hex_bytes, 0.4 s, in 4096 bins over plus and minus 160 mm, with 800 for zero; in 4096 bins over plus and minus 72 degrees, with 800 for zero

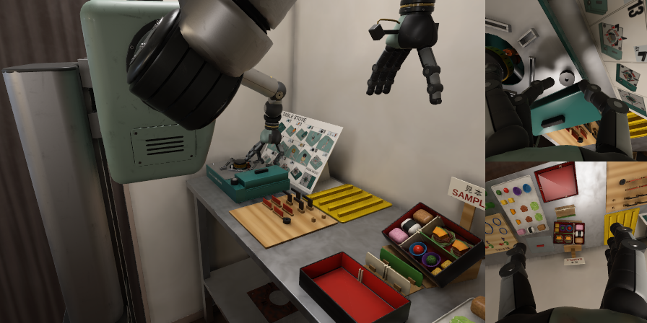R 335 98 671, 0 100 0, -34 0 94, 126, tips 0 -75 145, 23 74 147, 0 74 147, -23 74 147. L 103 479 1306, -8 100 1, 99 8 -15, 38, tips 0 30 145, 23 -97 133, 0 -26 147, -23 -97 134. Base. Camera 1432, -1 34 94, 100 3 0

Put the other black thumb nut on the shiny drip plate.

8048017FE8008008000008008008008008008008008008008008008006208406407DB80B638B668007EA8008007F17F78008008008007E77ED800800800
